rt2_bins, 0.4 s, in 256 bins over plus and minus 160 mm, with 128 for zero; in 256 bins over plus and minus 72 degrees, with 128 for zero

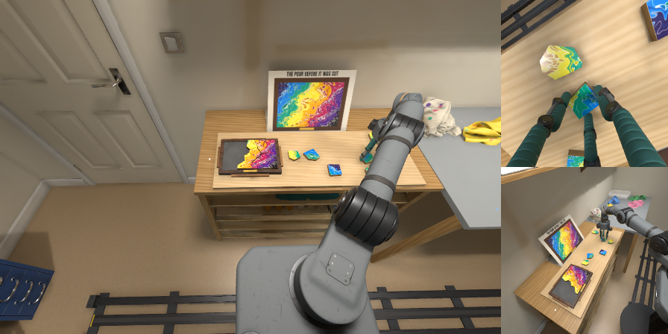R 600 -401 40, -1 0 -100, -22 98 1, 49. Base. Camera 12 167 813, 58 -2 -82, -3 -100 0

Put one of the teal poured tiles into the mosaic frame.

0 130 141 158 128 128 128 168 128 128 128
